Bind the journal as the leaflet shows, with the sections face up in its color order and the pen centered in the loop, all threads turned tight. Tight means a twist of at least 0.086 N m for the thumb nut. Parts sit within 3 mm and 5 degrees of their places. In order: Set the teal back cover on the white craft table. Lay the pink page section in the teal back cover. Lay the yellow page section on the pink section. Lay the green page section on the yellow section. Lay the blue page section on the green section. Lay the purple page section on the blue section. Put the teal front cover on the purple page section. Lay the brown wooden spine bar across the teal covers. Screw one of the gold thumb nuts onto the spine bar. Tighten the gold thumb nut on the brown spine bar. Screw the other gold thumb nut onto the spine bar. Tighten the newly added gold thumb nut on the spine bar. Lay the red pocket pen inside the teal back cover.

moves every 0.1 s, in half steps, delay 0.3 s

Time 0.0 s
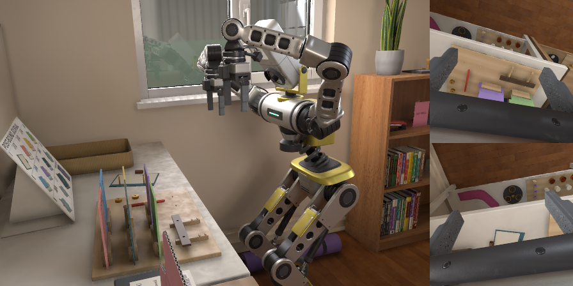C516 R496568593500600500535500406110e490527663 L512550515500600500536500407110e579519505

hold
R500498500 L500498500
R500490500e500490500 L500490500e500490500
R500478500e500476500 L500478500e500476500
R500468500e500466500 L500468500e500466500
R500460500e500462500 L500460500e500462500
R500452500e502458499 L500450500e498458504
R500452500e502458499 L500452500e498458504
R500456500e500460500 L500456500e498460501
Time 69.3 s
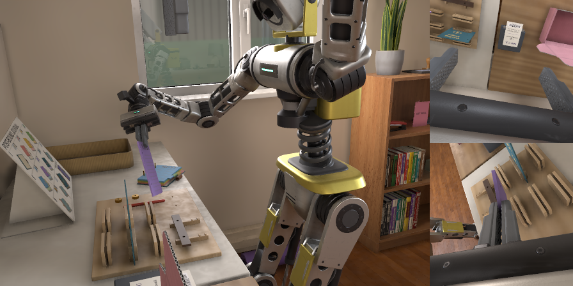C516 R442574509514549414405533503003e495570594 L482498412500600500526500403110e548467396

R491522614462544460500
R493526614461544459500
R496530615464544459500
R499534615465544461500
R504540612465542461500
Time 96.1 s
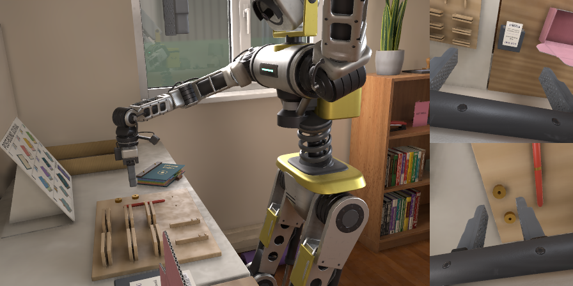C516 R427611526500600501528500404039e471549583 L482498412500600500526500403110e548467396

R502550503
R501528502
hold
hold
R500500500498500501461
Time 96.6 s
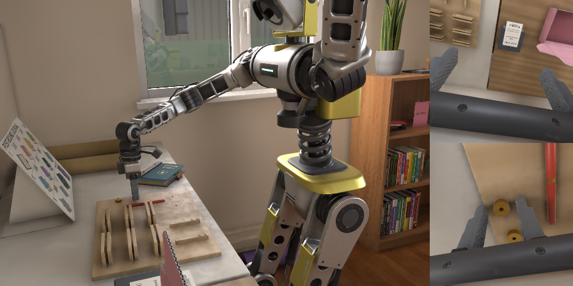C516 R428624527500600501528500404039e472554582 L482498412500600500526500403110e548467396

R500500500
hold
hold
hold
hold
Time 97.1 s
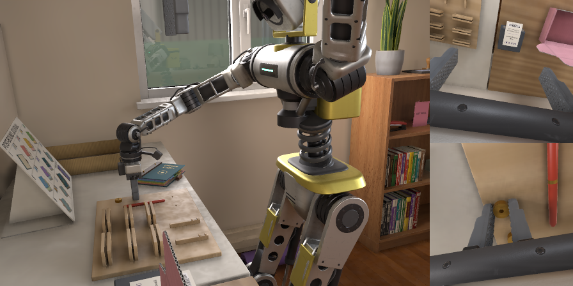C516 R428624527500600500528500404020e472554582 L482498412500600500526500403110e548467396

R501472504
R498450516
R494458549500504500500
R494480585502506499500
R490484605499510498500
R489482608499514498500
R495484609500514500500
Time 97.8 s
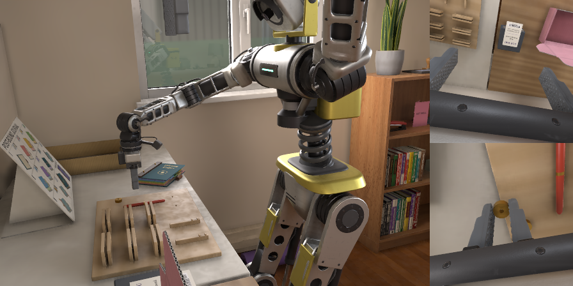C516 R427616538500600500525500403020e475549591 L482498412500600500526500403110e548467396

R501490612502514499500
R504496612502512499500
R506498611500512500500
R506500608500512500500
R505500599500512500500
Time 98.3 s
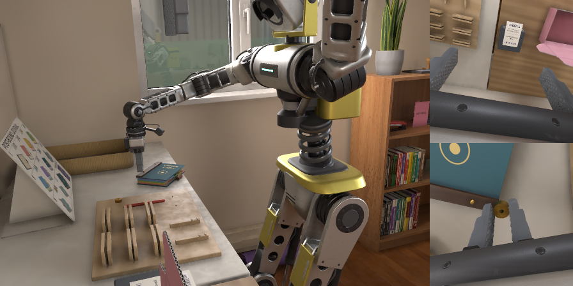C516 R426612565500600500514500401020e483543604 L482498412500600500526500403110e548467396

R504500579501510502500
R504500557501508502500
R501500531
hold
R500500500502500499500
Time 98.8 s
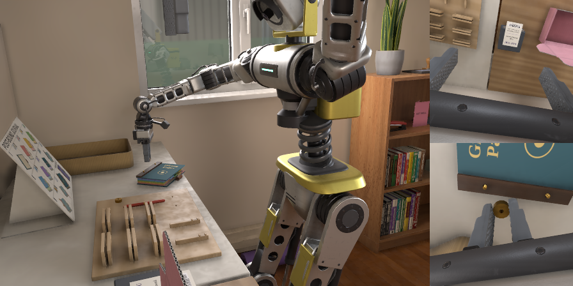C516 R428612592500600500503500400020e494537614 L482498412500600500526500403110e548467396

hold
hold
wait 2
R518508502500492500500
R535516503498486501500
R531516504498488501500
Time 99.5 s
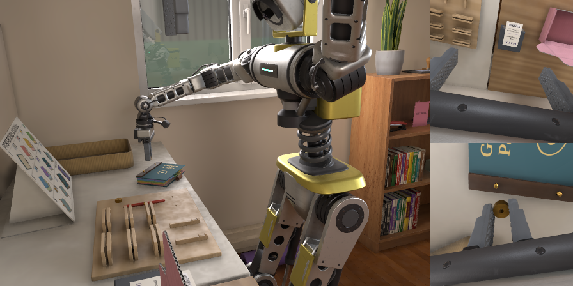C516 R428612594500600500502500400020e494536614 L482498412500600500526500403110e548467396

R517510503499494498500
R507510500
R503510501
R500510500
R500510500
